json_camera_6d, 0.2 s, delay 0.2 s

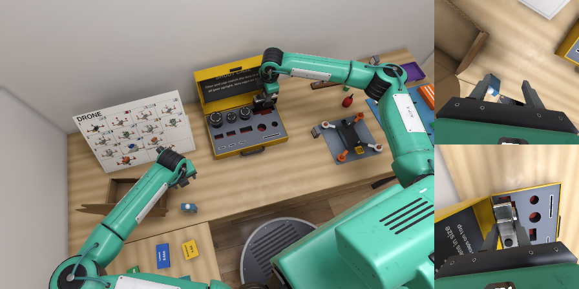R 208 -209 1103, 7 40 91, 25 88 -41, 34. L -123 139 987, 8 40 92, 87 -47 13, 67. Base. Camera 1097, -8 -40 -91
{"right": {"position": [0.208, -0.209, 1.103], "rotation": [0.966, -0.257, 0.036, 0.249, 0.879, -0.406], "gripper": 0.034}, "left": {"position": [-0.123, 0.139, 0.987], "rotation": [-0.487, -0.786, 0.381, 0.870, -0.475, 0.132], "gripper": 0.067}, "base": [0.000, 0.000, 0.000]}

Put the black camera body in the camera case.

{"right": {"position": [0.210, -0.194, 1.135], "rotation": [0.966, -0.258, 0.034, 0.249, 0.880, -0.403], "gripper": 0.024}, "left": {"position": [-0.123, 0.139, 0.987], "rotation": [-0.487, -0.786, 0.381, 0.870, -0.475, 0.132], "gripper": 0.067}, "base": [0.000, 0.000, 0.000]}
